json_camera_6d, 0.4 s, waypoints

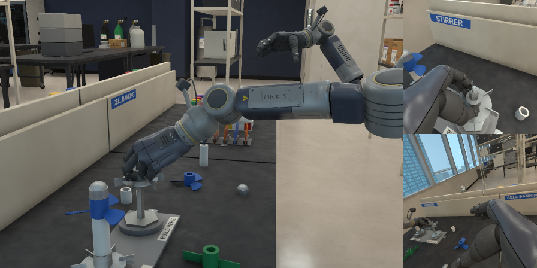R 242 -253 1236, -34 70 -62, -93 -33 14, 96, tips 15 -12 123, 21 106 124, 4 106 125, -13 107 122, -28 104 102. L -131 81 848, -37 66 66, 81 -12 57, 23, tips 15 -28 124, 24 -66 125, 6 -66 125, -10 -43 56, -22 -42 51. Base. Camera 438, 1 -97 -26
{"right": {"position": [0.242, -0.253, 1.236], "rotation": [0.107, -0.628, -0.771, -0.934, -0.330, 0.139], "gripper": 0.096, "thumb": [0.015, -0.012, 0.123], "index": [0.021, 0.106, 0.124], "middle": [0.004, 0.106, 0.125], "ring": [-0.013, 0.107, 0.122], "little": [-0.028, 0.104, 0.102]}, "left": {"position": [-0.131, 0.081, 0.848], "rotation": [-0.456, -0.744, 0.489, 0.811, -0.121, 0.572], "gripper": 0.023, "thumb": [0.015, -0.028, 0.124], "index": [0.024, -0.066, 0.125], "middle": [0.006, -0.066, 0.125], "ring": [-0.010, -0.043, 0.056], "little": [-0.022, -0.042, 0.051]}, "base": [0.000, 0.000, 0.000]}

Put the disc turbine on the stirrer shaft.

{"right": {"position": [0.242, -0.253, 1.236], "rotation": [0.108, -0.629, -0.770, -0.933, -0.331, 0.139], "gripper": 0.096, "thumb": [0.015, -0.012, 0.123], "index": [0.021, 0.106, 0.124], "middle": [0.004, 0.106, 0.125], "ring": [-0.013, 0.107, 0.122], "little": [-0.028, 0.104, 0.102]}, "left": {"position": [-0.131, 0.136, 0.863], "rotation": [-0.455, -0.745, 0.488, 0.811, -0.120, 0.573], "gripper": 0.008, "thumb": [0.018, -0.052, 0.116], "index": [0.022, -0.052, 0.120], "middle": [0.005, -0.054, 0.120], "ring": [-0.011, -0.042, 0.056], "little": [-0.021, -0.041, 0.051]}, "base": [0.000, 0.000, 0.000]}
